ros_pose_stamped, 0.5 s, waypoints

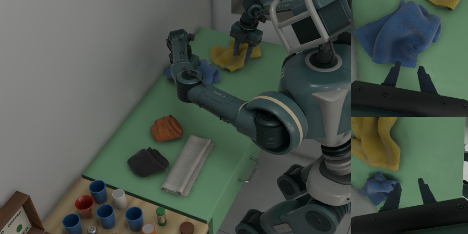R 465 -203 895, 12 15 -98, -98 -13 -14, 40. L 585 -33 845, 1 -20 -98, -100 -6 0, 40. Base. Camera -533 1157 2174, 52 -51 -68, -75 -66 -8
right_pose: {position: {x: 0.4650, y: -0.2035, z: 0.8946}, orientation: {x: -0.750, y: 0.654, z: 0.006, w: 0.096}}
right_gripper: {position: 0.0404}
left_pose: {position: {x: 0.5852, y: -0.0326, z: 0.8448}, orientation: {x: 0.726, y: -0.680, z: 0.074, w: 0.072}}
left_gripper: {position: 0.0404}
base: {forward: 0.0000, left: 0.0000, turn_left: 0.000}

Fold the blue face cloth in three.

left_pose: {position: {x: 0.5956, y: -0.0355, z: 0.8139}, orientation: {x: 0.726, y: -0.680, z: 0.074, w: 0.072}}
base: {forward: -0.0001, left: 0.0002, turn_left: 0.000}
